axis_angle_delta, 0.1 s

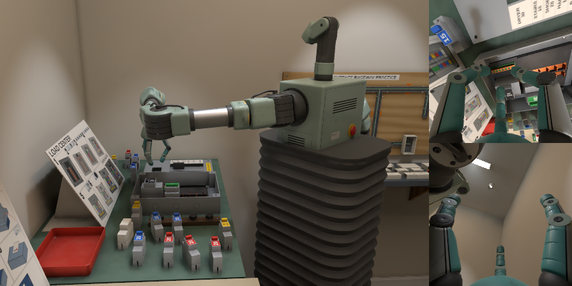R 205 -202 345, -1 15 99, 90 -43 8, 142, tips 0 -82 147, 71 41 147, -71 41 147. L 489 396 129, 1 1 -100, -41 -91 -1, 43, tips 0 30 146, 26 -14 147, -26 -15 147. Base. Camera -683 1128 604, 71 -64 -29, -66 -75 1

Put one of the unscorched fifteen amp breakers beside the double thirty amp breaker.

right position: 0.1 0.0 0.0; thumb: 0.0 0.0 0.0; index: 0.0 0.0 0.0; middle: 0.0 0.0 0.0
left position: 5.9 0.4 -0.8; rotation: 0.00 0.00 1.00 36.5; gripper: 2.9; thumb: 0.0 -0.7 -0.3; index: -1.0 0.5 -0.4; middle: 1.0 0.6 -0.4
base: 0.0 0.0 0.0
